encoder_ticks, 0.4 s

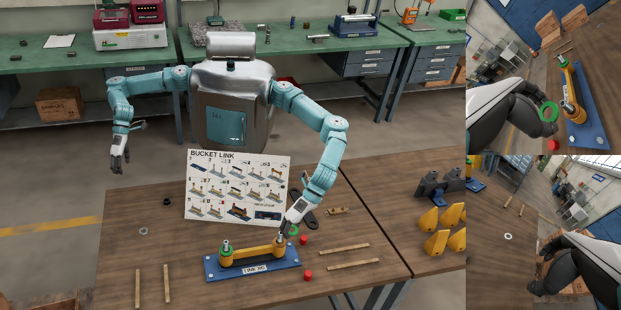R joints 76 69 -67 114 60 -68 42, 519 -317 201, 1 0 -100, 100 9 1, 57, tips 15 11 124, 24 83 126, 7 83 125. L joints 90 58 -83 65 102 -56 -27, 610 407 184, -2 0 -100, -87 50 1, 40, tips 15 -17 124, 24 -72 125, 6 -71 125. Torso joints 306. Base. Camera 1408 438 1118, -75 -24 -62, -31 95 2
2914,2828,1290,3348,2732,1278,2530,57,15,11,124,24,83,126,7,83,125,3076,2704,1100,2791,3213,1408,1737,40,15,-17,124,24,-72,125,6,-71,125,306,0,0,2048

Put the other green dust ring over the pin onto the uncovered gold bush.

2914,2828,1290,3348,2732,1278,2530,57,15,10,124,24,83,126,7,83,126,3073,2673,1111,2768,3215,1399,1718,25,16,-34,121,23,-64,124,6,-63,122,306,0,0,2048
